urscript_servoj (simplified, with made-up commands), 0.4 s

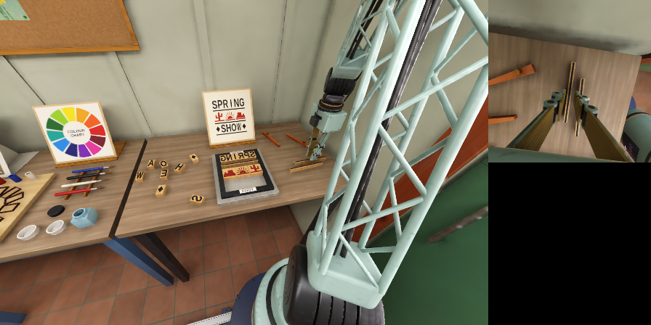R joints 47 23 123 0 34 -121, 431 -434 59, 0 0 -100, -96 28 0, 23. Torso joints 9. Base. Head -29 43. Camera 52 169 584, 64 -36 -68, -49 -87 0
servoj([0.8257, 0.3930, 2.1520, 0.0034, 0.5998, -2.1139])
rq_move(222)
set_torso([0.009])
set_base([0.000, 0.000, 0.0000])
set_head([-0.5140, 0.7501])

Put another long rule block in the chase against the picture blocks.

servoj([0.8258, 0.4115, 2.1592, 0.0019, 0.5731, -2.1213])
set_base([0.000, 0.000, -0.0001])
set_head([-0.5115, 0.7509])
